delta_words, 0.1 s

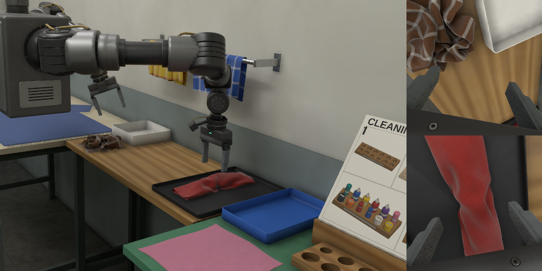R 63 508 1471, 0 100 0, -62 1 79, 90. L -347 436 1869, 36 93 -5, 93 -35 12, 90. Base. Camera 598, 1 27 96, 100 -5 0

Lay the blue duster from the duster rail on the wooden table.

R left 1 up 3 near 1 ccw 1 L right 1 up 2 near 1 tipaway 0 B500500500
